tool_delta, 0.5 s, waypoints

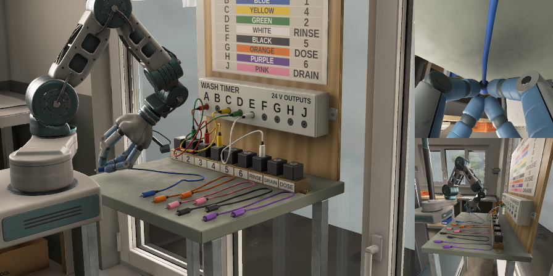R -283 481 1781, -69 71 -11, -36 -48 -80, 11, tips 0 -19 156, 19 0 156, 0 11 153, -10 0 153. Base. Camera 523, -1 23 97, 100 2 0

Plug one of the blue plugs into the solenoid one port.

R476485433541533480489t500504499i493500498m500499500r500500500 B500500500
